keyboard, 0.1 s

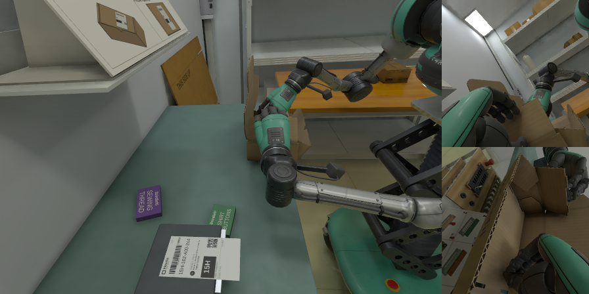R 132 376 723, -50 83 25, -46 -1 -89, 0, tips 12 39 124, 22 52 126, 5 50 124, -12 50 119, -27 48 109. L 125 303 536, 12 52 84, 0 85 -53, 37, tips 14 -25 122, 21 -77 125, 4 -78 125, -13 -78 122, -27 -80 109. Base. Camera 1201, -4 54 84, 100 7 0

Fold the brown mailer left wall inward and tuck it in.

L> d1 f2 w1 k5 e1 l1 z30 thumb 0 2 0
